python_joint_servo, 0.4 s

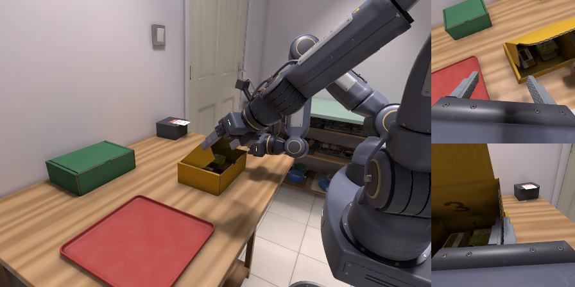R joints -11 58 5 130 17 -92 -21, 518 -100 890, 99 -2 -13, -2 -100 -2, 2. L joints -76 17 -69 132 -69 0 47, 454 147 976, 69 -14 -71, -39 -90 -21, 90. Torso joints 469. Base. Camera 190 683 1226, 43 -82 -38, -88 -48 4
right.servo_j([-0.185, 1.017, 0.089, 2.264, 0.304, -1.608, -0.363])
right.gripper.move(0.002)
left.servo_j([-1.331, 0.291, -1.208, 2.302, -1.211, 0.007, 0.813])
left.gripper.move(0.090)
torso.move(0.469)
base.move(0.000, 0.000, 0.000)

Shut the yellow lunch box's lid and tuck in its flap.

right.servo_j([-0.186, 1.023, 0.088, 2.261, 0.304, -1.621, -0.361])
right.gripper.move(0.001)
left.servo_j([-0.859, 0.079, -0.674, 2.226, -0.782, 0.249, 0.078])
